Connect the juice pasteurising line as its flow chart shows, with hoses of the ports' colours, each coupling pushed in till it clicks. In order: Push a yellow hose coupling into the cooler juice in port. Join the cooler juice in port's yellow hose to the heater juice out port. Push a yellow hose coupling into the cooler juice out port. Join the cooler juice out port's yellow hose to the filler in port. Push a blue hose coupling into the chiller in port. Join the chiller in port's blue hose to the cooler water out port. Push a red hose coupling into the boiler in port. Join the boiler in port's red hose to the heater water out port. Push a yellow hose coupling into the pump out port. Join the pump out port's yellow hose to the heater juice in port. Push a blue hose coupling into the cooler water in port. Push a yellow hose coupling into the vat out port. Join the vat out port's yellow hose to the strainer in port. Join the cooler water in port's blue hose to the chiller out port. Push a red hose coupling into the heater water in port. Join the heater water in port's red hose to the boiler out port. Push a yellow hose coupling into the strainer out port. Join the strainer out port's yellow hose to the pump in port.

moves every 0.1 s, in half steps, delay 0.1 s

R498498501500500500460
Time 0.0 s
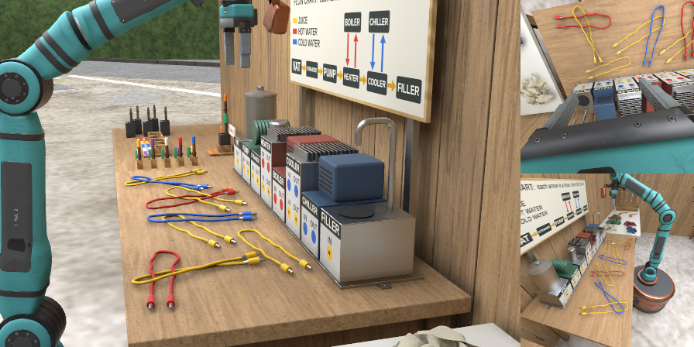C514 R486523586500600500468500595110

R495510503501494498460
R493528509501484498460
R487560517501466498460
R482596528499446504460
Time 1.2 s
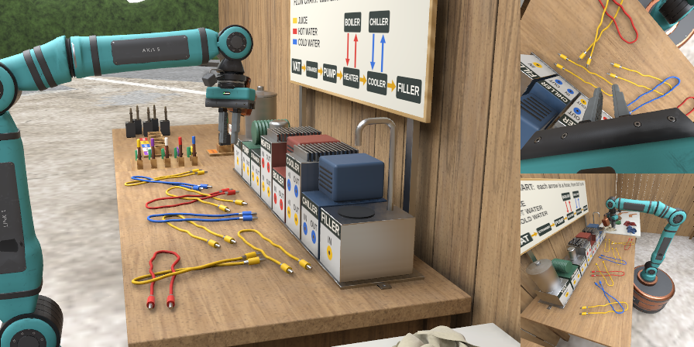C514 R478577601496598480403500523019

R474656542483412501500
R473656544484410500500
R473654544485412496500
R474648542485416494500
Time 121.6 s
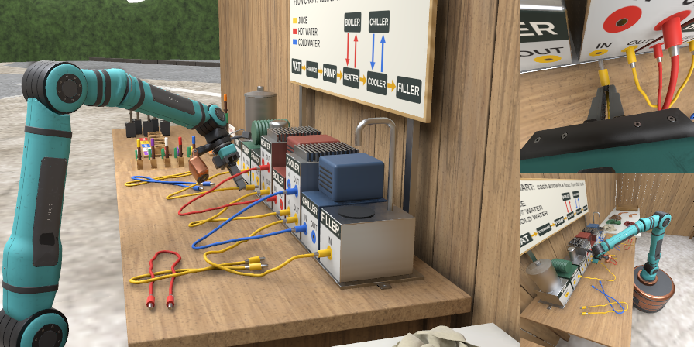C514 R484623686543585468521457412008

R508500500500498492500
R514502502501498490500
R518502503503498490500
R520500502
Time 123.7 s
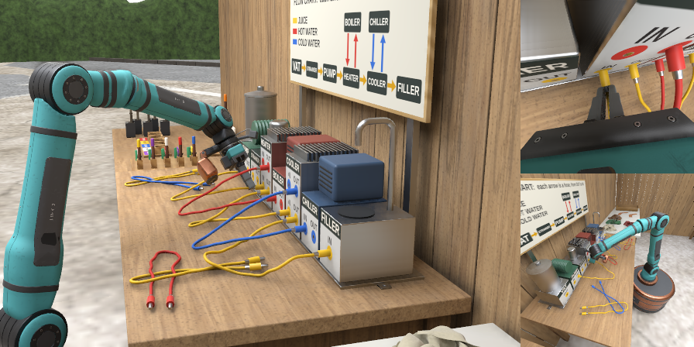C514 R492623688547582469519456412008

R493504494
R495504495502500501500
hold
hold
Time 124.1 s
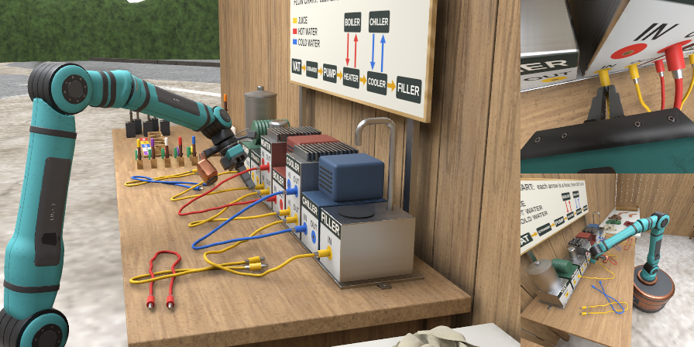C514 R492623688549582470520456412008

hold
R499496498500500500500
hold
hold
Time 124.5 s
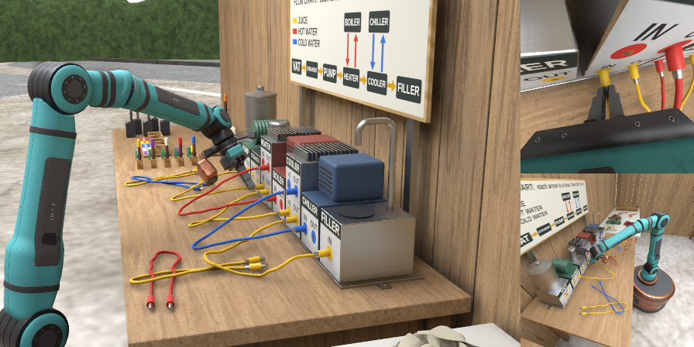C514 R492623688549582470520456412008

hold
R499496498
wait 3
R499496498500500500517
hold
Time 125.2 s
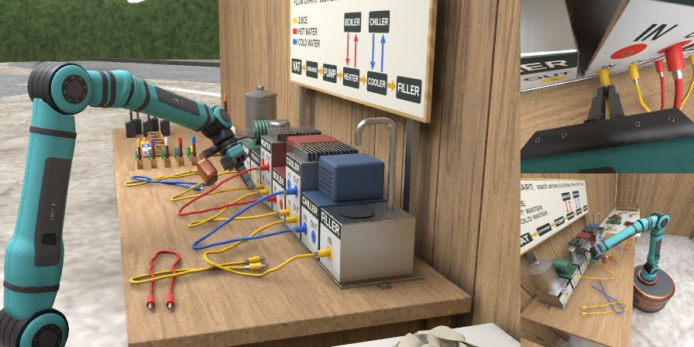C514 R492623688549582470520456412008

hold
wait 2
R494494498
R490488497502502501500
R483474501
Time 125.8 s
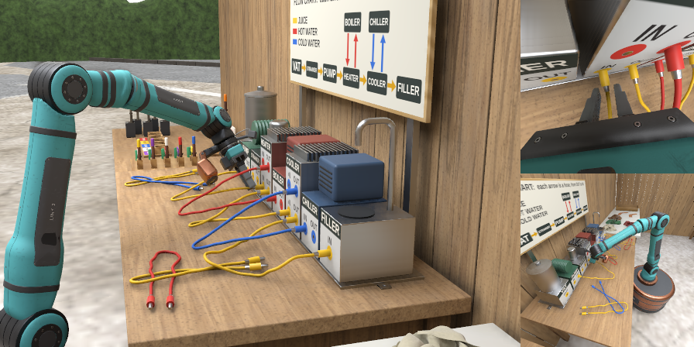C514 R491622688549582470520456413025

R478456506501502502500
R463448523503504503500
R449448542509510505500
R429458567515514506500
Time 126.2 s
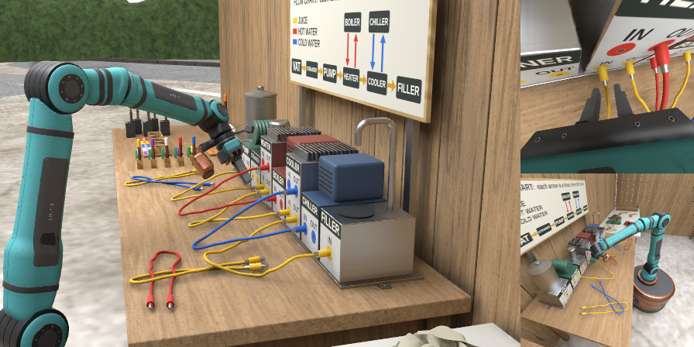C514 R487616690547583470519457412025

R415470588521518508500
R404480604525522509500
R398486611526522509500
R395492614528522510500
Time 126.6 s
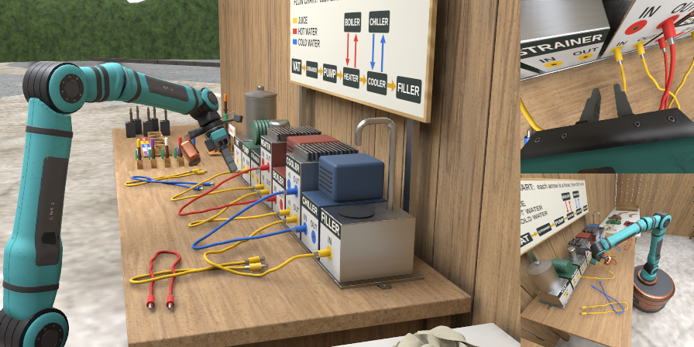C514 R476612702542587474512466407025

R395498614528522510500
R396508612528522510500
R398520613529522508500
R401534607529522506500
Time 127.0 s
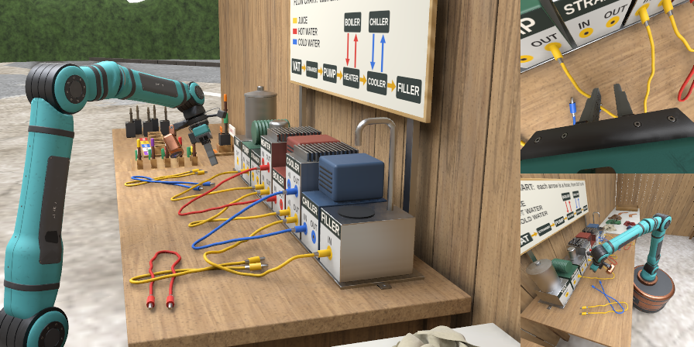C514 R457612723534593484500483401025

R410548599528520506500
R425552581524516505500
R447548558517510505500
R466534534
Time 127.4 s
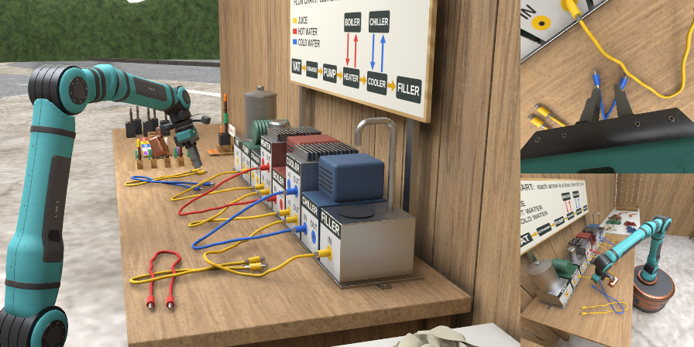C514 R443619739530595494489497401025

R483520516506502502500
hold
hold
hold
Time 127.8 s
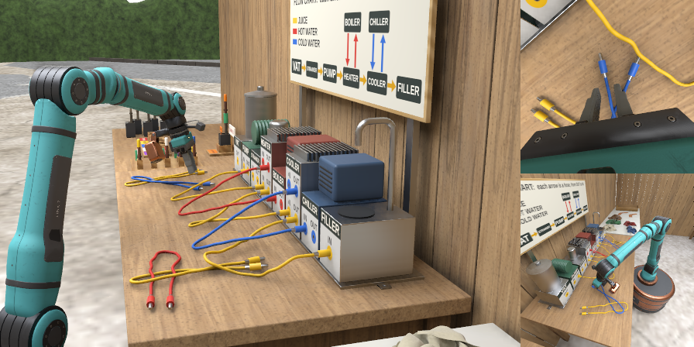C514 R440623742529596496487500401025

R501500498500500500493
R509512498
R518528497501500498500
R524542496
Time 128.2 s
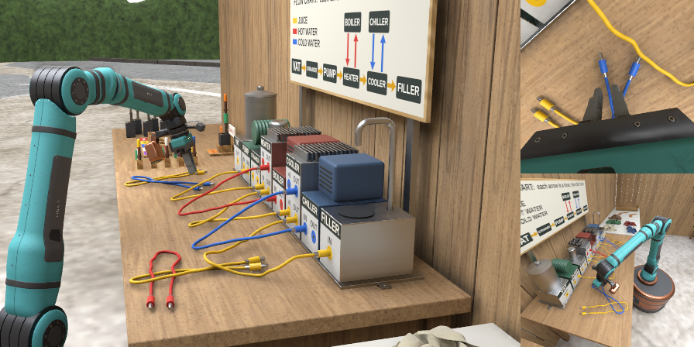C514 R441624743529596496487500401018

R524548496501498498500
R520544495
R514534496
R507520496
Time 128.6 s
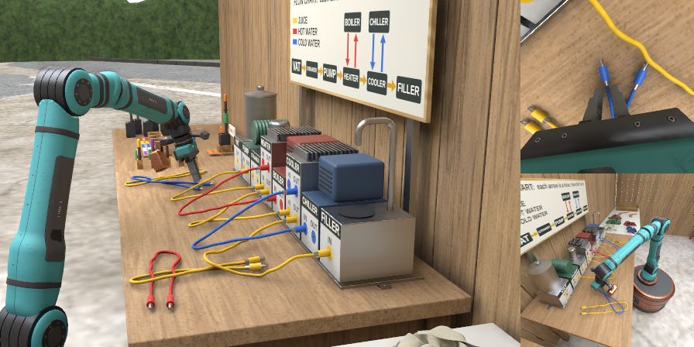C514 R445632742530595497488500401018

hold
hold
hold
hold
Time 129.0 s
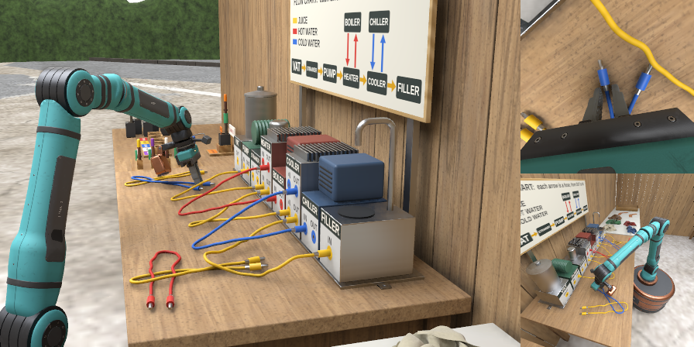C514 R446634742530595497488500401018

R498496499500500500482
hold
hold
hold
hold
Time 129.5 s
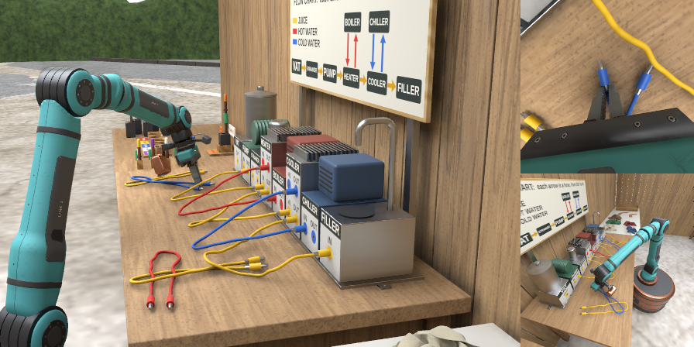C514 R445634742530595497488500401008

hold
R501486496
R500470492
R505446474
R509426453498498499500
R518410422498496499500
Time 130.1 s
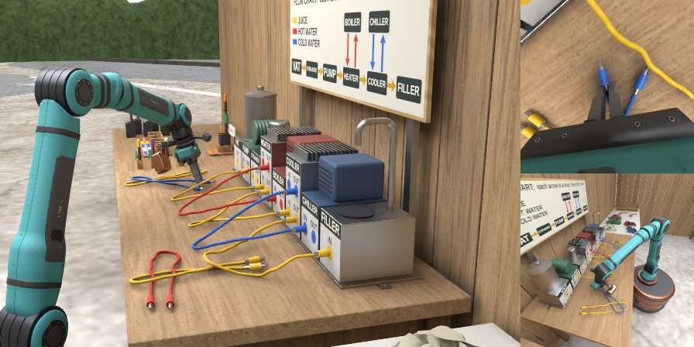C514 R446631741530595497488500401008

R522402398496494499500
R528400379496494501500
R530398371496492501500
R531400367494492500500
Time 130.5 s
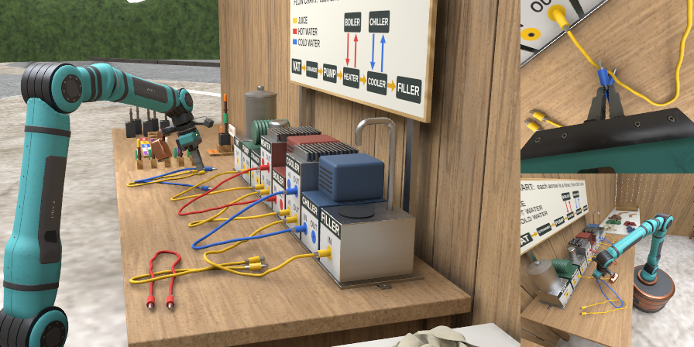C514 R450614724530595496492498400008

R528398369494492498500
R521396371494494498500
R513392373494494498500
R497386379494492500500
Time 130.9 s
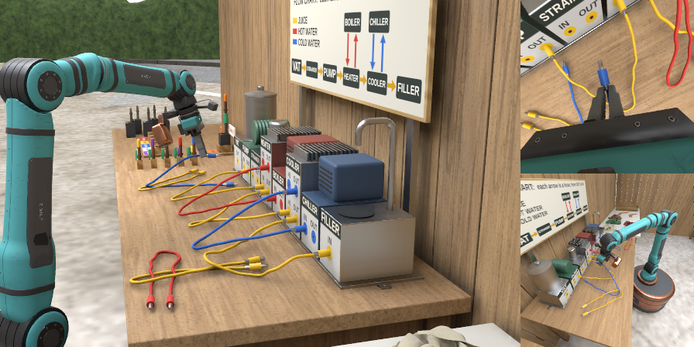C514 R454600706530595495496496400008

R485380382494492500500
R475376387496492499500
R469374389496494499500
R466374393496494499500
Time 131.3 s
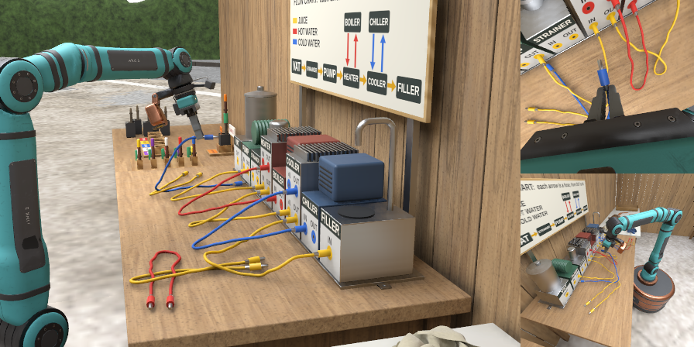C514 R452579685531595494501493400008

R464376392494494500500
R464374392494492500500
R464376390494492500500
R470384390494492498500
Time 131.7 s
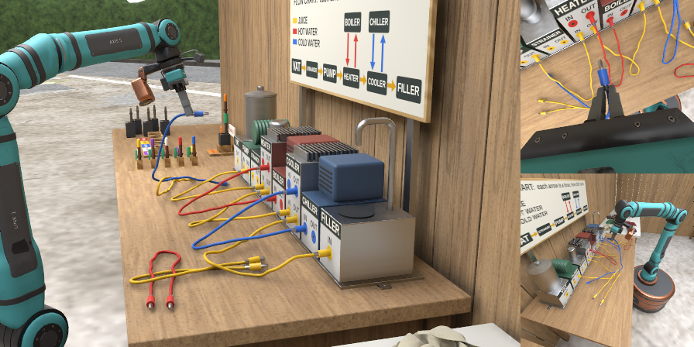C514 R447558667531595493505491401008

R481400389494492498500
R505442391494492498500
R531488397494492498500
R557542408494492500500
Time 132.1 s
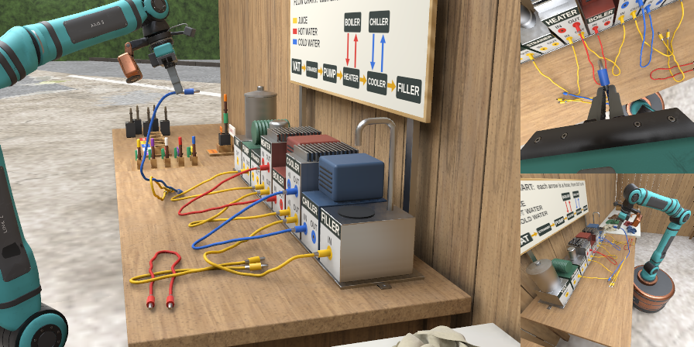C514 R445544650532594492510488401008

R575580419494492498500
R586606429494492498500
R592616432494492498500
R593620435494494498500
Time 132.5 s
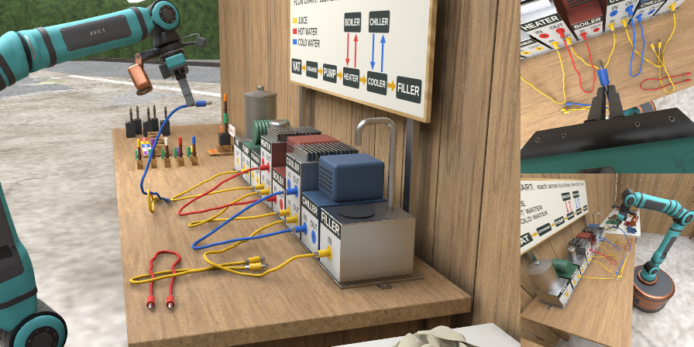C514 R455554638533594491514485402008

R593620435496494499500
R593620435496492499500
R595620435496492499500
R594618439494494498500
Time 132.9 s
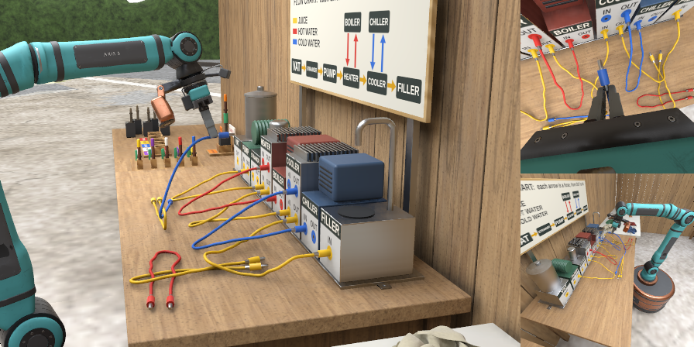C514 R472576626533594490519483403008

R593614449494494498500
R590604467
R587592485
R579574501
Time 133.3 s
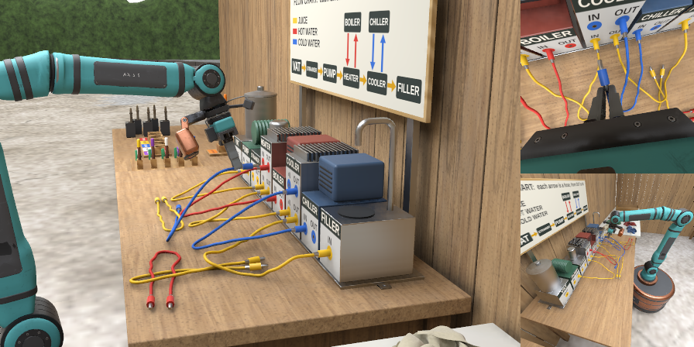C514 R488594618534593489522480405007

R570554509
R553534511
R537518508
R521508506
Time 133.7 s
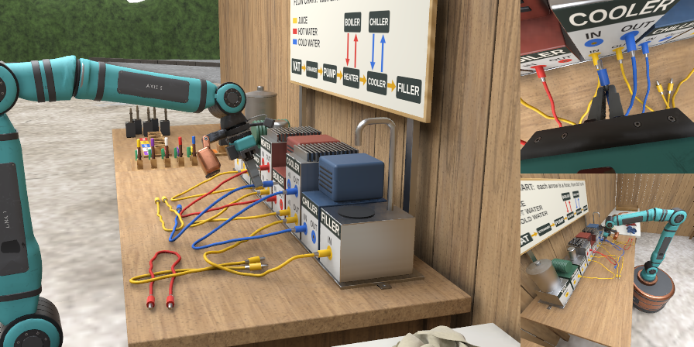C514 R499603619534593488522480405007

hold
hold
hold
R498496499
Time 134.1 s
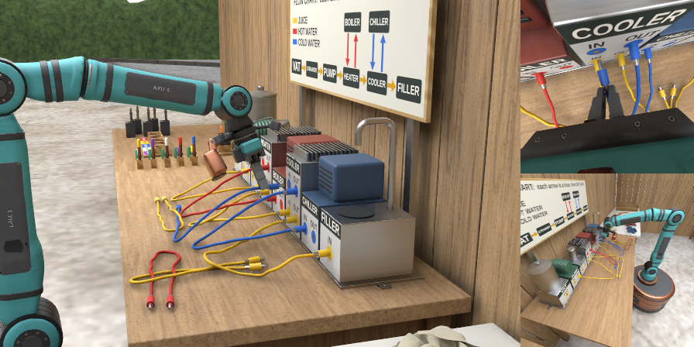C514 R501604620534593488522480405007

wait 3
R496496499
hold
hold
R498498499
hold
hold
R506498502
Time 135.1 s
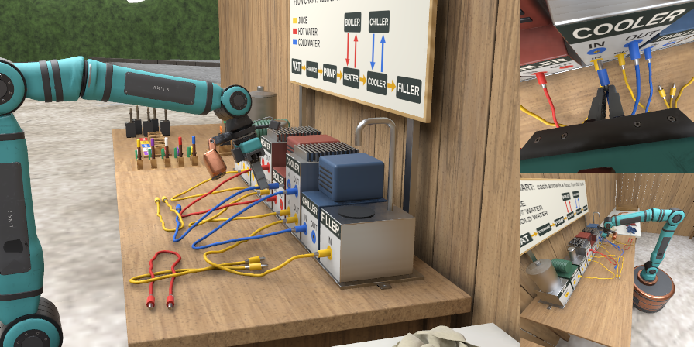C514 R501604620534593488522480405007

R511498505
R517498507
R519498505500502500500
R519498505
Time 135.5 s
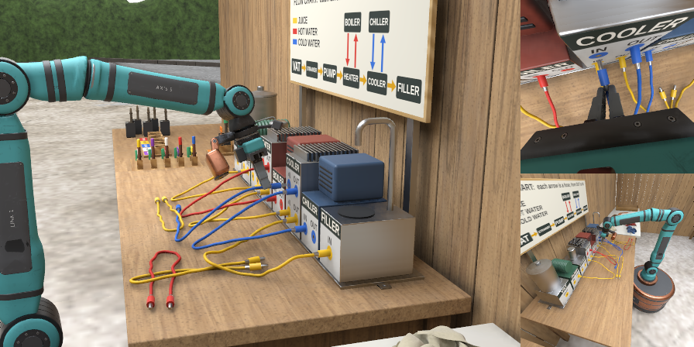C514 R503604621534593488522480405007

R515498504
R510498503
hold
hold
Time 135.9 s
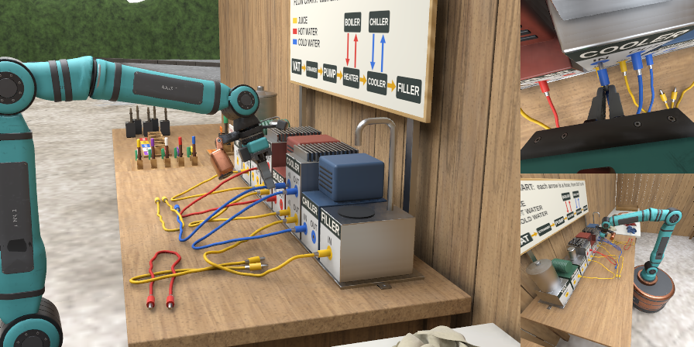C514 R505604622534593488521480404008

R510498503
R517498505501498496500
R525498507
R526498505
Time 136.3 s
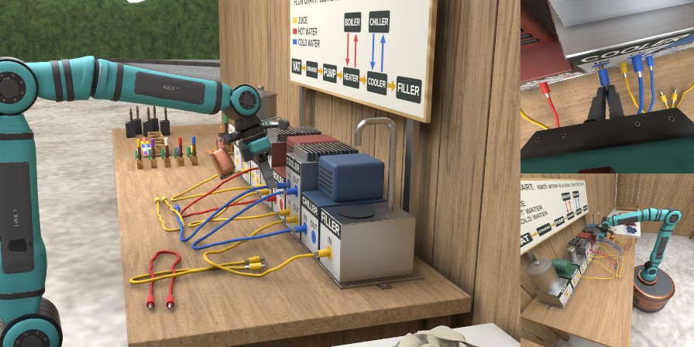C514 R507604622534593488522480404008

R528496506502500494500
R529498506
hold
R519498505502498492500
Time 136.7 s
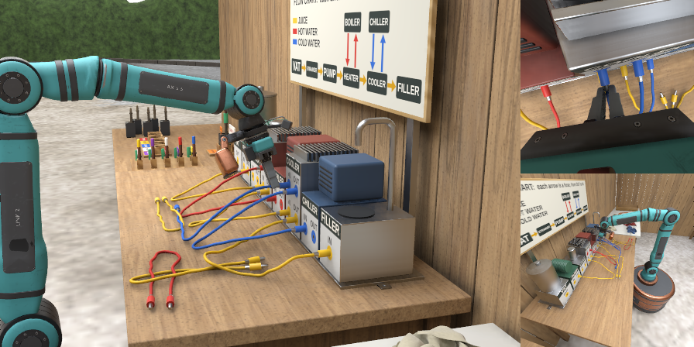C514 R508604622533594488521480404008

R513498504
R506498502502498492500
R500498500502498494500
R494498498501500496500
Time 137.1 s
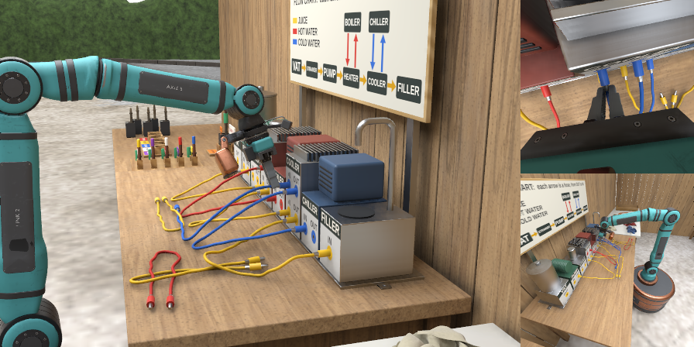C514 R508604622534593488521480404008

R492498498
hold
hold
R496496499
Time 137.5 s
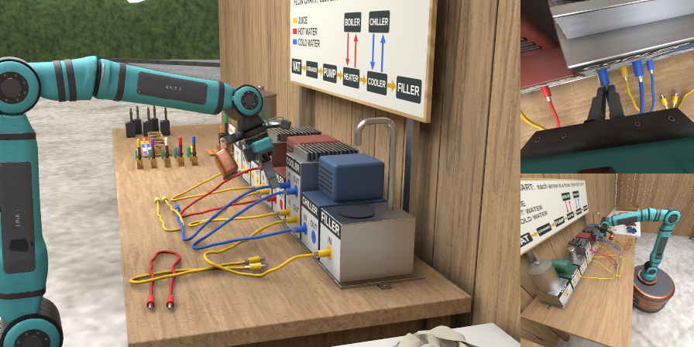C514 R508604622535593488521480404008

hold
hold
hold
R496496499500500500517
hold
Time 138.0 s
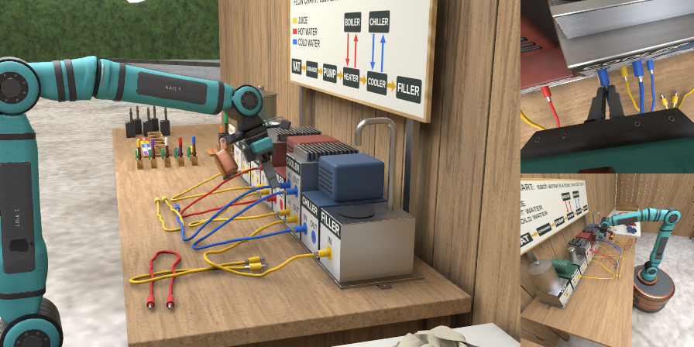C514 R508604622535593488521480404008

hold
hold
R498498499
R494490498
R490482499
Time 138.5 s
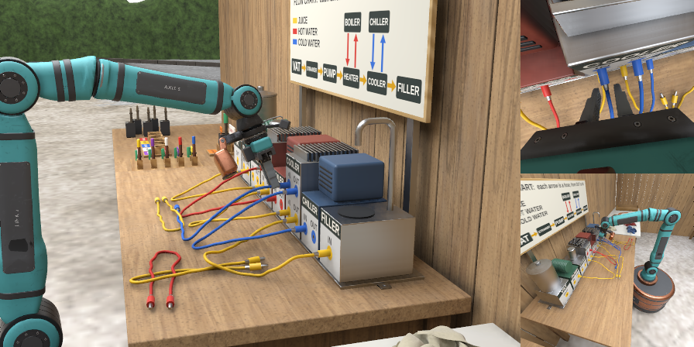C514 R507604622535593488521480404025

R483464501500504500500
R476452506502510501500
R463452515502532501500
R449466527504558501500
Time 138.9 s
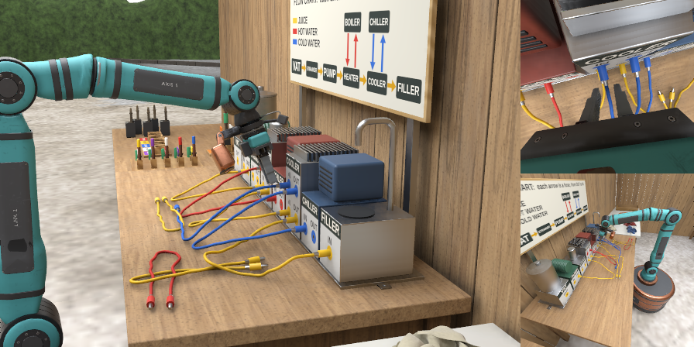C514 R505600622535593488519480404025

R437486539504584501500
R429506547504604501500
R423516551504616499500
R418520554505626497500
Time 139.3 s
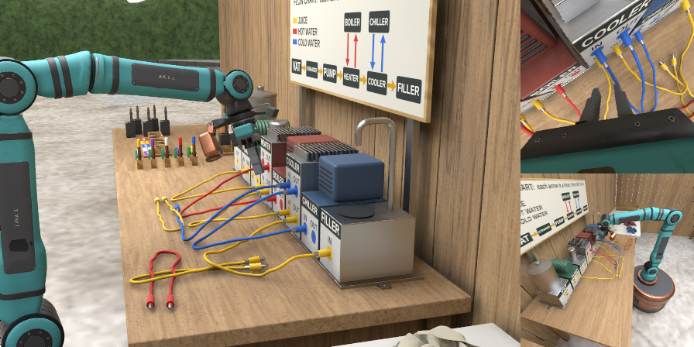C514 R496596628527594477480482404025

R416518555503630497500
R414514557503636497500
R411508558503638497500
R411502560503640497500
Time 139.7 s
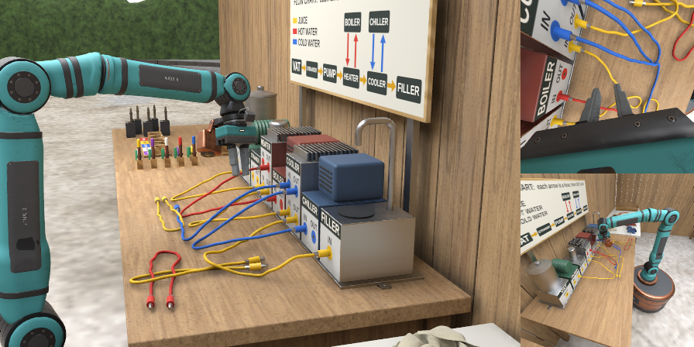C514 R482600638505594466415486449025

R411498560501640496500
R411496560501640496500
R409498560499640496500
R408498562499640496500
